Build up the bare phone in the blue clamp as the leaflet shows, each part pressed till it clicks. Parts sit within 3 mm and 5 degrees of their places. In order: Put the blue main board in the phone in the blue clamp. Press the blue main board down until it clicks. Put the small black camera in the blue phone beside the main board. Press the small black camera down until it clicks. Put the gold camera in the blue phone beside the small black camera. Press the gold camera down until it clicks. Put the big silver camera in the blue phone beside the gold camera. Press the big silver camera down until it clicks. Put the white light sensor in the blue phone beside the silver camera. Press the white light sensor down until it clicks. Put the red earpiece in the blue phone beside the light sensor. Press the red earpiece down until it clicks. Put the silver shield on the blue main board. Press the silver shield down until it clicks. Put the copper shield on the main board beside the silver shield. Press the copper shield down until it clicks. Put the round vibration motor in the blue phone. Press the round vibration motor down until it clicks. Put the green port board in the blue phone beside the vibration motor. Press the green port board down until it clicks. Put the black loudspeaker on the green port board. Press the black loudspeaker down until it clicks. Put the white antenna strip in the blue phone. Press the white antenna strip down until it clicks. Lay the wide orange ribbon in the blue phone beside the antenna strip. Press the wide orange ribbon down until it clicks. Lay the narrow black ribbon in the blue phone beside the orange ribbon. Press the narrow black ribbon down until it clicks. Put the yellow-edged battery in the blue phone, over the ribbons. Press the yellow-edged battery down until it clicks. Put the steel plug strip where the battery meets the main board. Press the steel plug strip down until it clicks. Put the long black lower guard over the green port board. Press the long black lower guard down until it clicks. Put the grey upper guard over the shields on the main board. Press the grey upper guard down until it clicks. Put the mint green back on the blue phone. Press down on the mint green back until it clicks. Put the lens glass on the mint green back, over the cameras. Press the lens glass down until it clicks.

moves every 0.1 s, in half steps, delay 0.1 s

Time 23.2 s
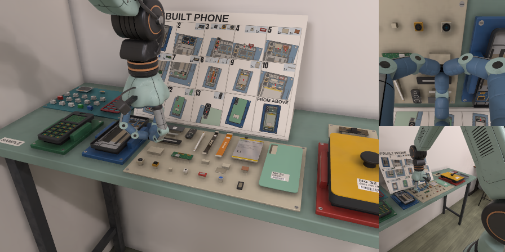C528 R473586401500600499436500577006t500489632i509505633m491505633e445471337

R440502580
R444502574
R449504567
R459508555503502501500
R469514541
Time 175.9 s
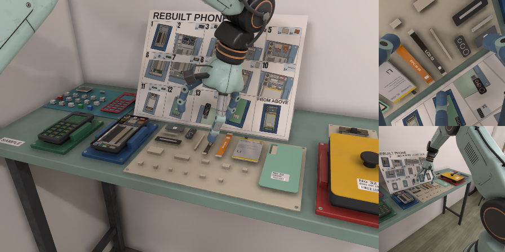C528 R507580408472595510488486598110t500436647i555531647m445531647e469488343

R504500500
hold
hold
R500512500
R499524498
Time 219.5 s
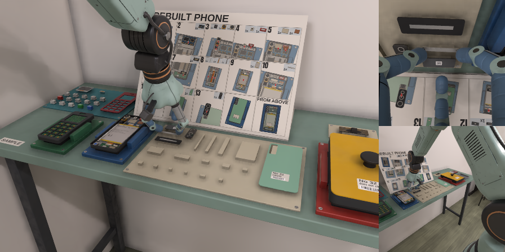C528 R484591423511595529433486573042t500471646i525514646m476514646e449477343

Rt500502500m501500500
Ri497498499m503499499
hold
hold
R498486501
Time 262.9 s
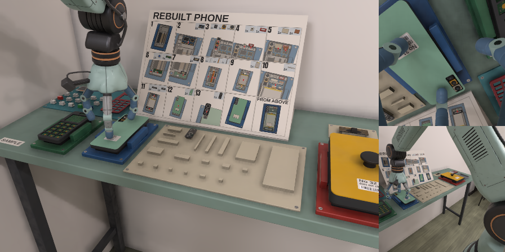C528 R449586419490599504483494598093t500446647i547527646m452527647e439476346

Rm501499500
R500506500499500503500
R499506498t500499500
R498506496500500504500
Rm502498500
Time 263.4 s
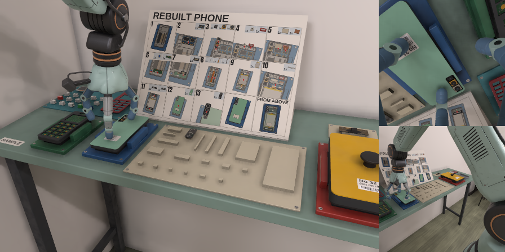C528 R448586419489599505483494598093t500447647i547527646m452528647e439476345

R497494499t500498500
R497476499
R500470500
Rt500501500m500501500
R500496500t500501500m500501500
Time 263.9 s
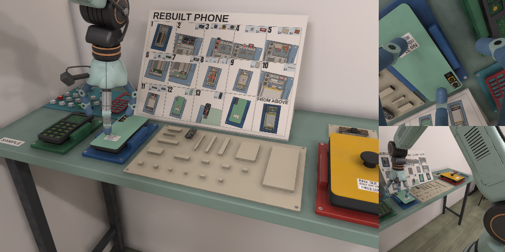C528 R448582419487599505483493598092t500445647i547527646m454526647e439474344

hold
Ri499499500m501499500
R509498500499494498500t500511500i489494500m510494500
R525498501497484495500
R540500499494476492500t500512500i489494500m510494500
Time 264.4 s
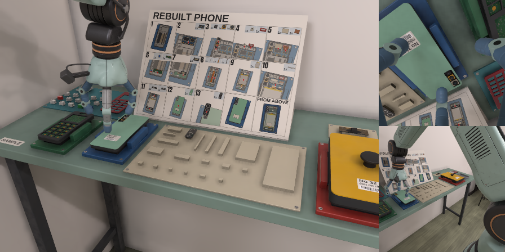C528 R449582419487599504482493598086t500449647i544525646m456526647e439474344

R552502500493470490500t500512500i490494500m510494500
R555502501492468488500t500503499i497498499m503498499
R555500498494466488500t500507498i491495498m509495498
R555500498494466488500t500502500i499500500m502499500
R556500500494466488500t500506499i494497499m506496499
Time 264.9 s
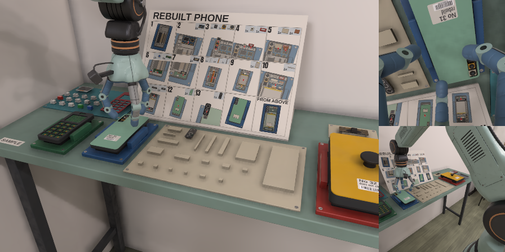C528 R463582418496600496455502589057t500463646i531518646m468518646e443478347

R558502499492466488500t500502501i499500501m501500501
R557502497492466488500t500503500i496497500m504497499
R555500498494466488500t500499501i501500501m500500501
R555500498493468486500m499501501
R555500498493468486500
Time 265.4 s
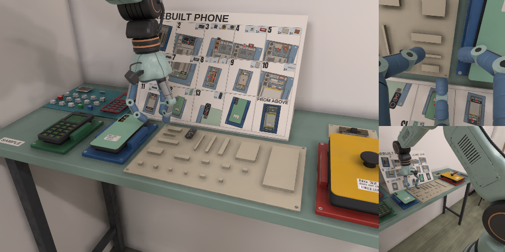C528 R479582418509599490429514569046t500468646i527515646m473515646e447482350

R555500501494466488500m499501500
R554500499494466488500
R555500498494468488500
R548500498494472489500
R535500498495478491500
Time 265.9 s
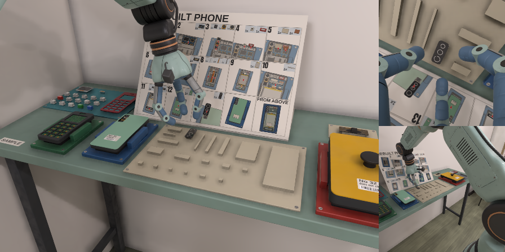C528 R495582418524596489414526543050t500467647i528516646m472517647e450485351

R522500500497486495500
hold
hold
hold
R500512500
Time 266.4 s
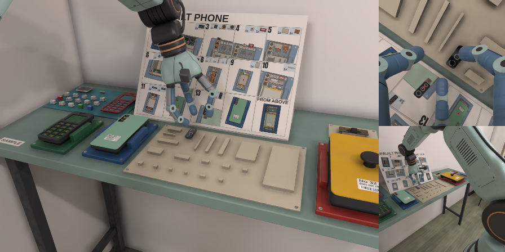C528 R500582417529595489410531532050t500467647i528516646m472517647e451485352

R500524500
R501534502
R501538502
R500530500
R500522500
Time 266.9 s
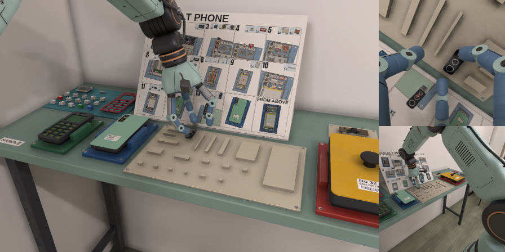C528 R500588418529595489411531532050t500467647i528516646m472517647e452488354

R500512500
hold
hold
Rt500505500i496498500m504497500
hold
Rt500505500i496498500
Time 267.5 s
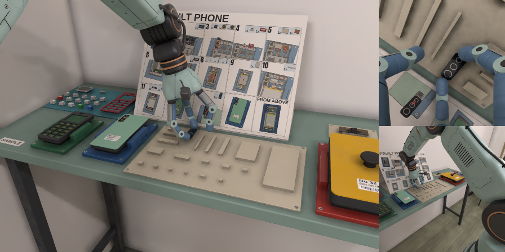C528 R500591418529595489411531533048t500468647i528516646m472516647e452489354

Rt500502499m503499499
Rt500502499i497499499m503499499
Rt500501500i499500500m501500500
Rt500500501
hold
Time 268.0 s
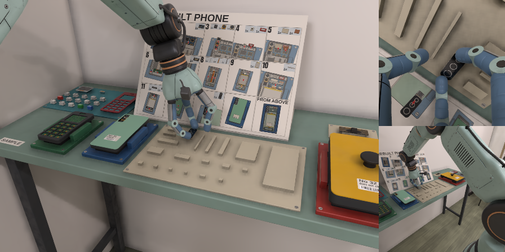C528 R500591418529595489411531533040t500473646i525514646m475514646e452489354

Rm501500500
R500498500i499500500
R498486501m502500500
R495472503i498500500
R474462507
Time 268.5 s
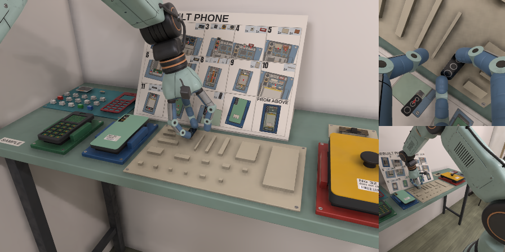C528 R500590418529595489411531533040t500473647i525514647m475514647e452489354

R451462514
R426474522
R410490526m502499500
R405498529
R405500529i497499500
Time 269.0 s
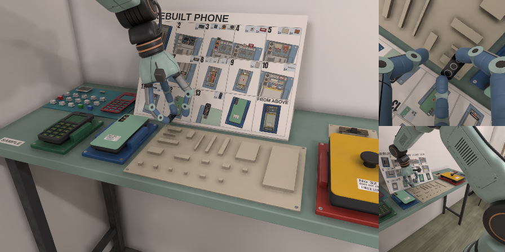C528 R485582422529595490411531533040t500473647i525514647m476514647e444485353

R412502525
R420502523498498501500m503499499
R433504519
R447508516
R469514509i497500499
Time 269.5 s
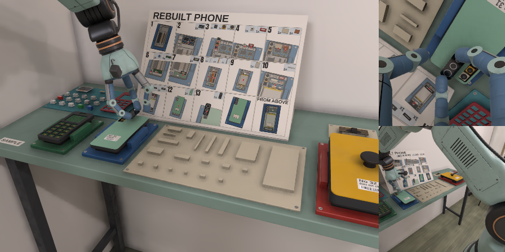C528 R462583429530595489410531532040t500473647i524514647m476514647e435486357

R487516505m503500499
R496512502i497500498
Rm503500498
hold
hold
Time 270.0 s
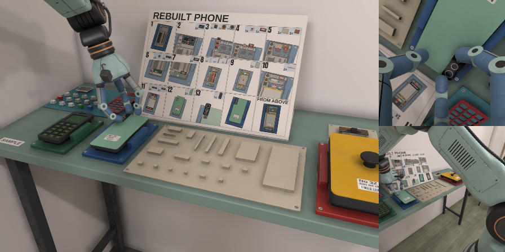C528 R457586430529595489410531532039t500473647i525514647m476513647e433488359

hold
hold
hold
Ri496499499m503500500
hold
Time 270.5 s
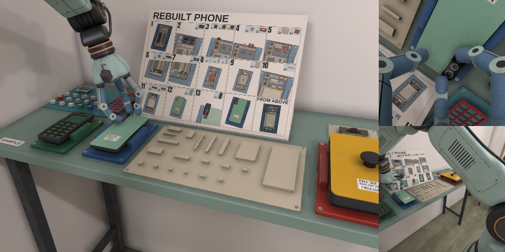C528 R457586430529595489410531532040t500473647i525514647m476513646e433488359

Ri495499499
Rm503500500
hold
hold
hold
R501500497502502499500m504500499
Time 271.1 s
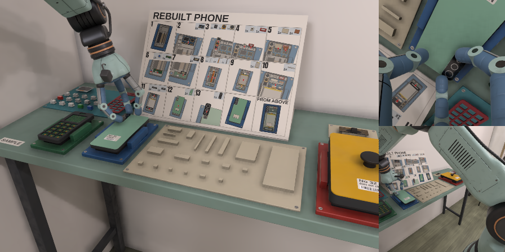C528 R457586430529595489410531532040t500473647i524514647m476514647e433488359

R501498497502504499500
R501498497500504500500
hold
Ri495499498m504500498
hold
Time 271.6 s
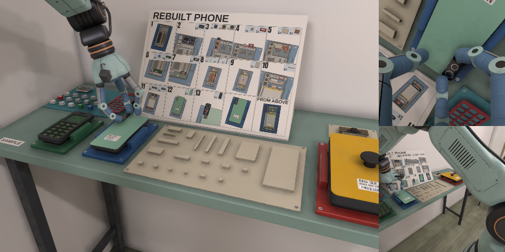C528 R458585430529595489411531534040t500473647i524514647m476514647e433488359

Rt500495500i499502499m500502499
Ri500502499m500502499
Ri501502499m499502499
Ri502502500m499501499
Ri502502500m499501500
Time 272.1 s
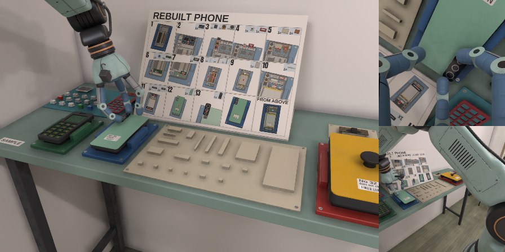C528 R458585430529595489411531534045t500468647i524515646m475516646e433488359

Ri503501501m498500501
R500498500501500502500i503500501
R500484500504498512500
R502472499508496520500
R500470500508498520500
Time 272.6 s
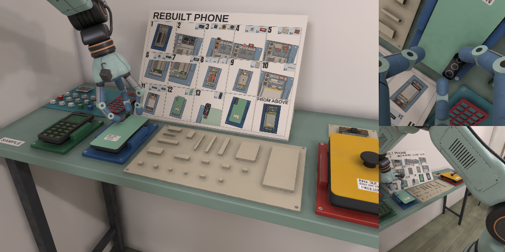C528 R457584430526596490410528534049t500468647i528517646m472517647e434486357

R496478502506498517500
R496488505504498512500
hold
hold
hold
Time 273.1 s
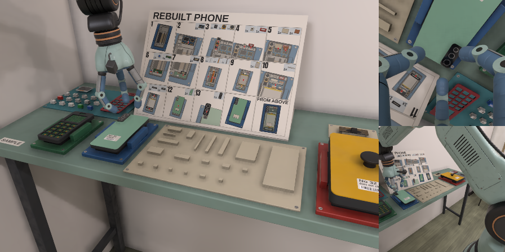C528 R457579430513599495407514533049t500468647i528517647m472517647e437483354

Rt500512500i490494500m510493500
Rt500504499i497498499m503497499
Rt500507497i491495497m508495497
Rt500505500i496497500m504498500
Rt500503501i498498501m502499501
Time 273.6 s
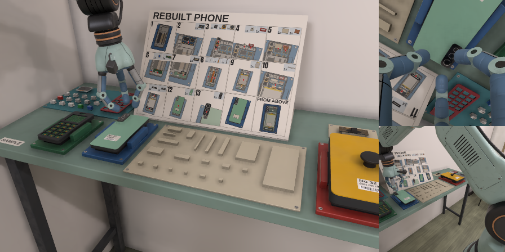C528 R457579430513599495407514533033t500476645i521512645m479512645e437483354

Rt500502501i499499501m502499501
Rt500502499i498499499m502499499
Rt500506498i492496497m508495497
Rt500501500i498499500m502499500
Rt500504499i495497498m505497498
R500502500t500498501i503502502m497502502
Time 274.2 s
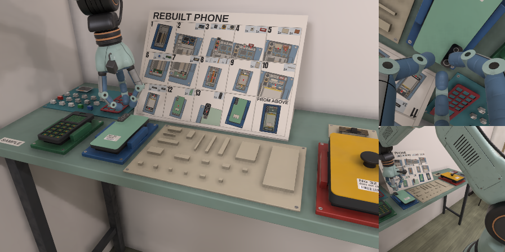C528 R457579430513599495407514533020t500482645i515509645m485509645e437483354

R500508500i502501502
R500512500m497502502
R500512500
R500510500500502500500
R502510499
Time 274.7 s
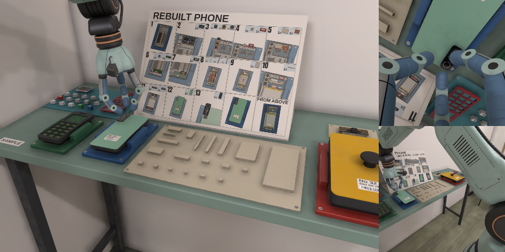C528 R457581430513599495407514533024t500480646i518510647m482510647e437484355

R502512499
R499512498
R499510498
R500510500
R500512500
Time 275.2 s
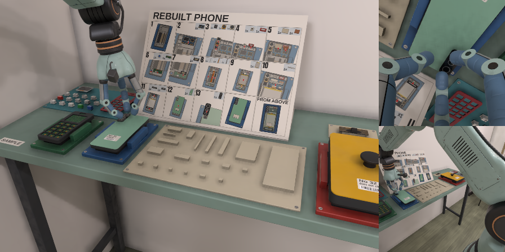C528 R457584430513599495407514534025t500480646i518510647m482510647e437485355

R500512500
R500512500
R500514500
R500518500
R500520500i501502501
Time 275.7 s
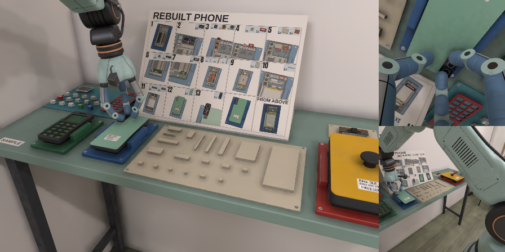C528 R457586430513599495407514534023t500480646i517509646m483509646e437485356

R502524499i502503501m499502501
R502528499i502504502
R502532499i503505503m497504503
R501500502500500500500i505506504
R502500499i507508505m494506505
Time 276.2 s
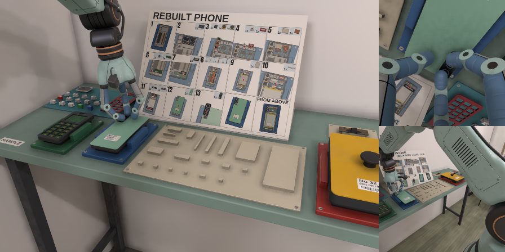C528 R456587430513599496407513534018t500480646i514506643m486507643e437486356

Ri506506504m495505504
R499506498497500499500i505505503m496503502
Ri506504503
hold
R500506500
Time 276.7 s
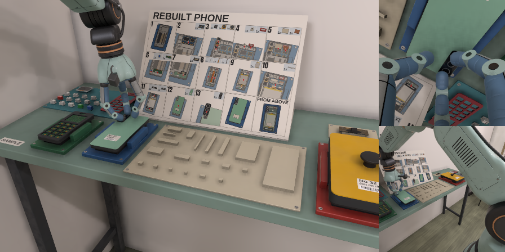C528 R457586430512599496407513534024t500480646i517511646m483510647e437485356

R499494498
R499484498i506503503
R500486500i503501501m499500500
Ri498497498m502498499
Ri496497498
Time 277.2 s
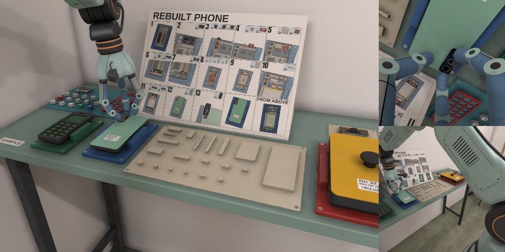C528 R457584430513599495407513534030t500480646i522514649m480512648e437484355

hold
R500496500t500492500i504502499m495503499
R500484500t500489500i508504499m491505499
R501470497m492504500
R501452488
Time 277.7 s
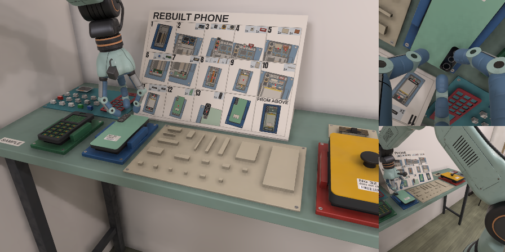C528 R457582430513599495407513534040t500471646i524514646m476514646e437484355

R498442474502500504500
R498440452502500508500
R497446434503500510500
R496458428503500510500
R498468431503500510500
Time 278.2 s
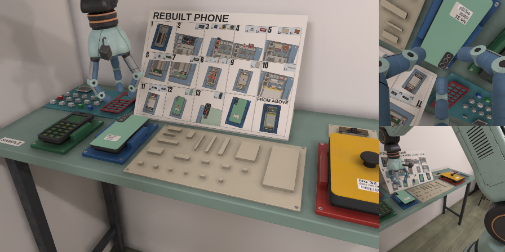C528 R456567418507600498406507534046t500469646i527515646m473515647e436473342

R497476441502500508500
R499484454501500506500
R498488465501500506500
R497492477
R499496489
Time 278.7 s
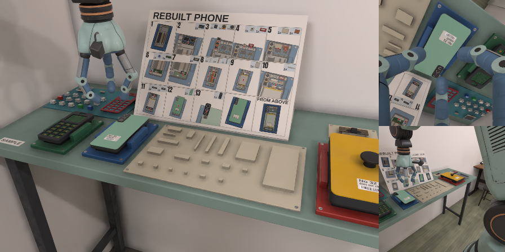C528 R455562405501600501406500534046t500469646i527515646m473515647e435464328

R501498497
hold
hold
hold
hold
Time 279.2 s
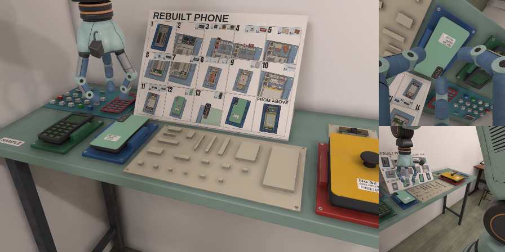C528 R455561404500600500406500534046t500469646i527515646m473515647e435463327

hold
hold
hold
hold
hold
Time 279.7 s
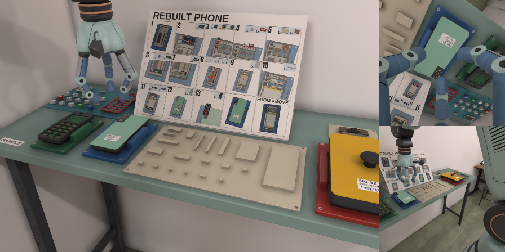C528 R455561404500600500406500534046t500469646i527515646m473515647e435463327

done
